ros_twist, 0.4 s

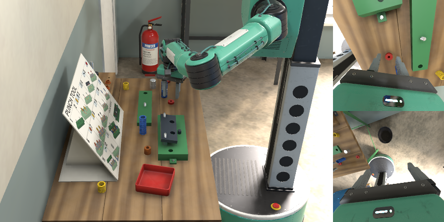R 478 -242 336, 0 0 -100, 0 -100 0, 110. L 435 224 54, 0 1 -100, 96 -28 -1, 44. Base. Camera 346 1792 962, 6 -84 -53, -100 -8 2

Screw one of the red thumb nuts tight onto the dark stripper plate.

right_twist: {linear: {x: -0.001, y: 0.000, z: 0.000}, angular: {x: 0.00, y: 0.00, z: 0.00}}
right_gripper: {position: 0.110}
left_twist: {linear: {x: 0.000, y: -0.024, z: -0.027}, angular: {x: 0.00, y: 0.02, z: -0.05}}
left_gripper: {position: 0.044}
cmd_vel: {linear: {x: 0.000, y: 0.000}, angular: {z: 0.000}}
